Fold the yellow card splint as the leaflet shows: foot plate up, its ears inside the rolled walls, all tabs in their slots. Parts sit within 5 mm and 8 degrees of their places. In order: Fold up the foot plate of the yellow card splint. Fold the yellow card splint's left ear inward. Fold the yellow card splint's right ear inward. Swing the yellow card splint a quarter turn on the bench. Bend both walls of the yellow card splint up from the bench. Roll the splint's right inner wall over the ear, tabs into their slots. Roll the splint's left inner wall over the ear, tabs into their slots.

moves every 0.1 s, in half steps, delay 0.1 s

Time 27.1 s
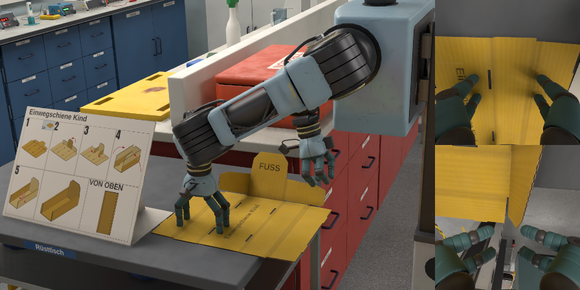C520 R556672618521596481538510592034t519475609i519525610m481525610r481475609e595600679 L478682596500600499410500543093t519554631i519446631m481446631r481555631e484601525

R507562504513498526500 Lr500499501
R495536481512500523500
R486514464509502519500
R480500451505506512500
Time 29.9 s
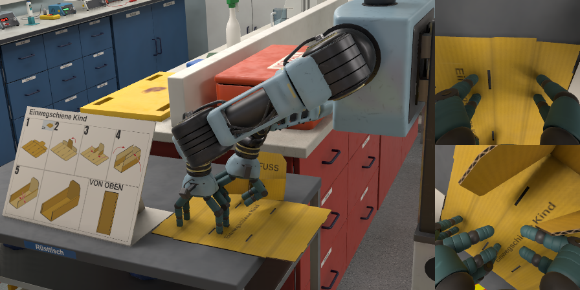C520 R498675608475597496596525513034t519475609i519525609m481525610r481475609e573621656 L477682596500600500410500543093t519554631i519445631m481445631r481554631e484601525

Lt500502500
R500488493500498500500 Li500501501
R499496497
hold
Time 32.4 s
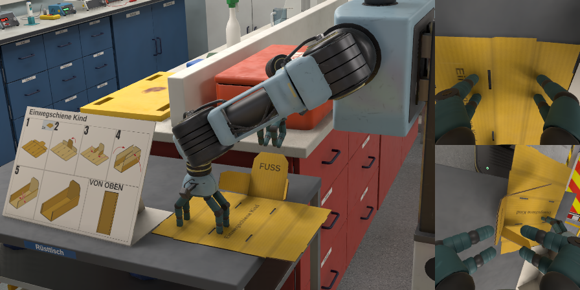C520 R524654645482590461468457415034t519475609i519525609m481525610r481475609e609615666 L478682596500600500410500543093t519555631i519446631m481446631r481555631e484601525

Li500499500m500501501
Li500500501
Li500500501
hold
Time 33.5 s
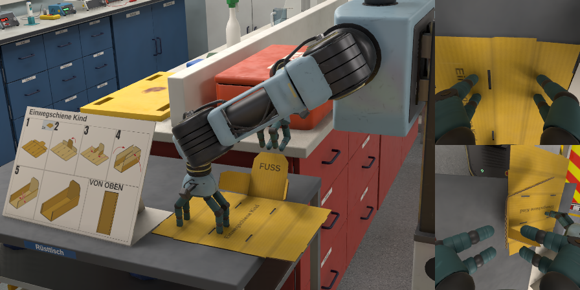C520 R525657647480589459461455420034t519475609i519525609m481525610r481475609e611615665 L478682596500600501410500543093t519554631i519445631m481445631r481554631e484601524

Li500500501
hold
Lm500502501r500499500
R496508495499500502500t500505500i500495500m500496499r500505500
R494522490497500501500
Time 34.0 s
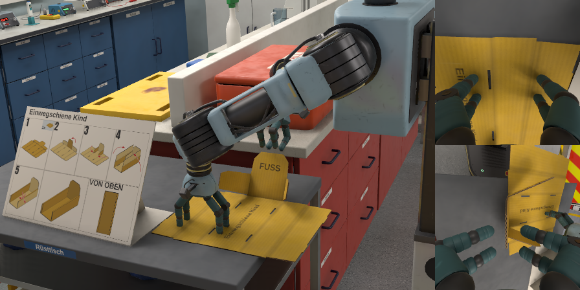C520 R525657647480589459461455420034t519475609i519525609m481525610r481475609e611615665 L478682596500600500410500543093t519554631i519445631m481445631r481554631e484601525

R490534485497500501500i500495500r500505500
R491540481497500501500t500505500i500495500m500495500r500505500
R491536481500500500500t500505500i500495500m500495500r500505500
R492530482503500499500t500505500i500495500m500495500r500505500
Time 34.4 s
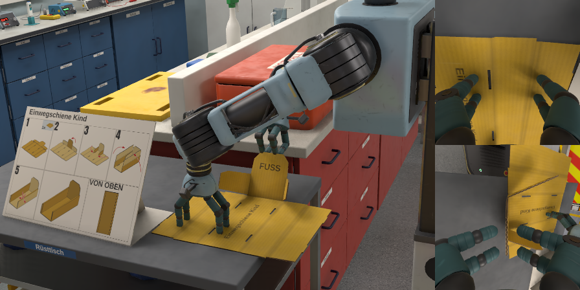C520 R523662645480588458461453421023t519480609i519519609m481521609r481481609e610617664 L478682596500600500410500543093t519555631i519445631m481445631r481554631e484601525

R491520483506500497500t500505500i500495500m500495500r500505500
R491508483510500494500t500505500i500495500m500495500r500505500 Lt500501499
R491500483516500493500t500505500i500495500m500495500r500505500
R491494483518500492500t500505500i500495500m500495500r500505500 Li500501501
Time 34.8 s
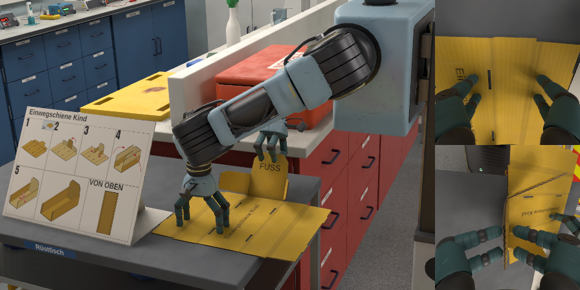C520 R522666643481590460461456420011t519487609i519514609m481515609r481486609e609619663 L478682596500600500410500543093t519555631i519445631m481445631r481554631e484601525

R491492481522500490500t500505500i500495500m500495500r500505500
R489490479525500489500t500505500i500495500m500495500r500505500
R487492478526500487500t500505500i500495500m500495500r500505500 L500512496t500500501
R488492477526500487500t500500499i500500499m500495500r500500499 L500498496t500499501
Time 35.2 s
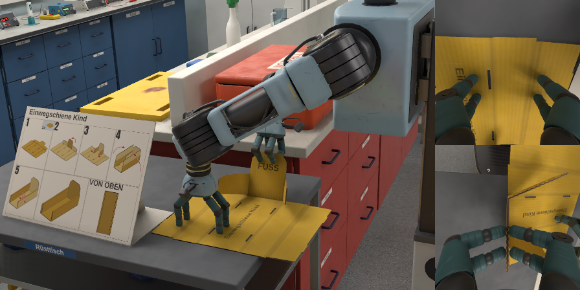C520 R521665640486594470459467415000t519492610i519509609m481510609r481491609e604619663 L477682596500600500410500543094t519555630i519445631m481445631r481554631e484601525

R491494481522500490500t500503497i500495496m500496497r500504496 L500478496
R491496483517500491500t500509492i500487488m500488489r500513489 L500450496i500501500
R495496488512500495500t500514487i500481481m500482481r500519481 L502440497
Rt500514487i500480480m500481480r500520480 L504456498i500500499m500499499r500501500
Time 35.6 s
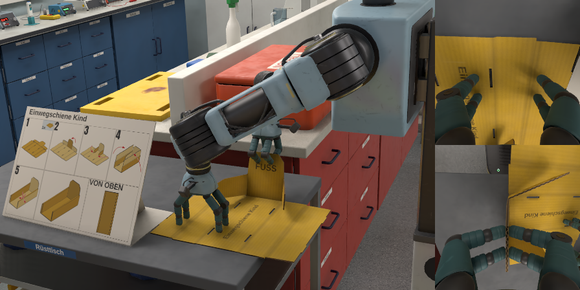C520 R519664638492598483457481412000t519493609i519507608m481507609r481493609e598621662 L477679596500600500410500543093t519555631i519446632m481447632r481554631e483600523

Ri500481481m500482481r500519481 L504478498r500501500
Rt500513489i500481482m500482482 Li500499500
Li500499500m500499500
hold
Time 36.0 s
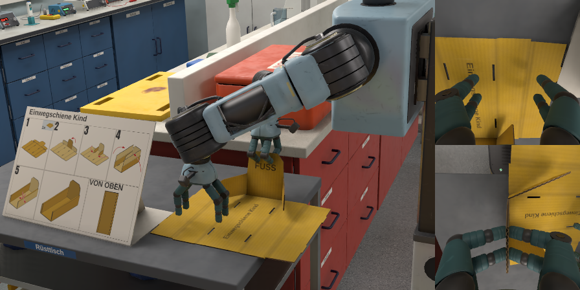C520 R519663637493599486457484411000t519495608i519507608m481506608r481494608e597621662 L478674596500600500410500543092t519555631i519446631m481446631r481554631e482598522

hold
hold
R504500498
R506500497
R506500497501500498500
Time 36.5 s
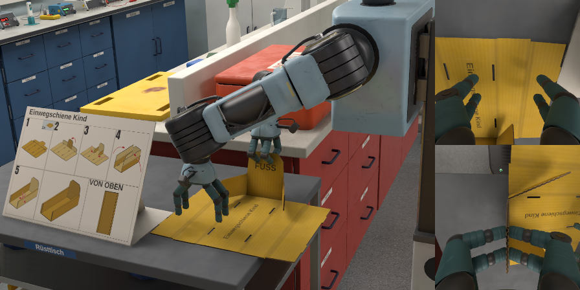C520 R519664637493599485457484411000t519495608i519507608m481506608r481494608e597621662 L477674596500600500410500543093t519555631i519446631m481445631r481554631e482598522

R504500498
hold
hold
R498498503500496500500 L501498494500502500500t500496500i500505500m500505500r500496500
R492498509500488500500 L503496490500506500500t500488498i500512498m500512498r500488498
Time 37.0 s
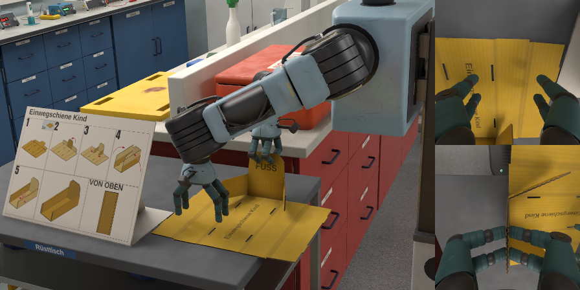C520 R520664637493599486457484411000t519495608i519507608m481506608r481494608e597621662 L477674596500600500410500543093t519555631i519446631m481445631r481554631e482598522

R486498520500476500500 L506494482500512500500t500488496i500512496m500512496r500488497
R478498529500464500500 L508492475500518500500t500488489i500512489m500512489r500488490
R475498534500456500500 L510490467500526500500t500484483i500517483m500517483r500483483
R474498536500452500500 L513488459500532500500t500486485i500515485m500515485r500485484
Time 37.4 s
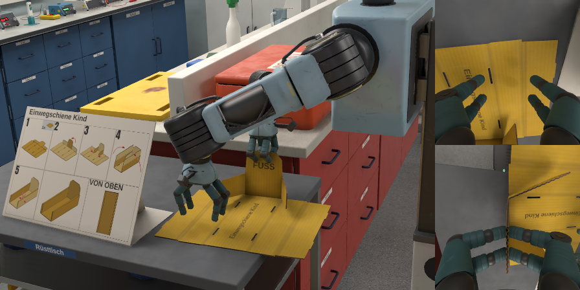C520 R518664640495599485467484407000t519495608i519507608m481506608r481494608e595620663 L478673594500600500412500548068t519541627i519458627m481458627r481543628e481598520

R474498531500452500500 L516484449500538500500t500489489i500512488m500512488r500488487
R475498527500452500500 L519482444500544500500t500500499i500501498m500501498r500499498
R474498524501450503500 L520482442500546500500t500495498i500508497m500508497r500493498
R474498520501450503500 L520484442500550500500t500498498i500502498m500502498r500498498
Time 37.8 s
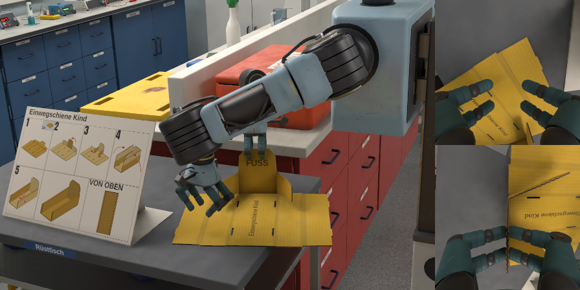C520 R513664645500599484493484402000t519495608i519507608m481506608r481494608e589617665 L480671587500600501424499564039t519527612i519473613m481472613r481528613e480595512

R472498516502450501500 L523488446500552500500t500498497i500502497m500502497r500498497
R471498511500452500500 L522492450501554498500t500500498i500499497m500500497r500500497
R467498504500452500500 L524498459503554499500t500498498i500502498m500502498r500498498
R464500498500452500500 L525504466504556498500t500491495i500513493m500513493r500487493
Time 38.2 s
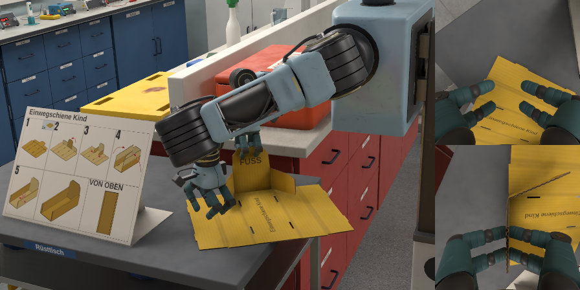C520 R509663648503599484520484403000t519495608i519507608m481506608r481494608e583615666 L483669578500600501445499584035t519525610i519475611m481475611r481526611e479593504

R461498491502452501500 L528510477505558499500t500500501i500500499m500500499r500500499
R457498486502452501500 L528514484507560500500t500502501
R454498480502450501500 L529518489509562501500
R450498475502450501500 L528520491511562502500i500496502m500496502
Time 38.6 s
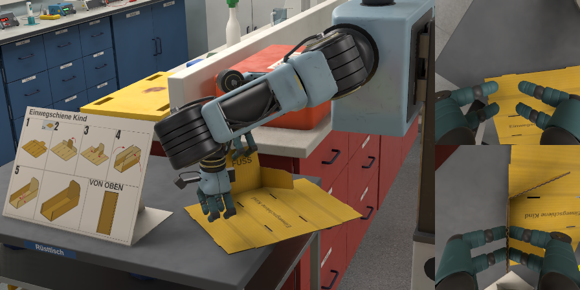C520 R502664648508599486546484412000t519495608i519507608m481506608r481494608e574613665 L487670574501600504475496597028t519523609i519479608m481479608r481522608e480592499

R448498467500452500500 L529520494511558502500
R443498462499452502500 L525520494509552501500
R439498454499452502500 L522516494506542501500
R434498450501452503500 L518514497506534501500
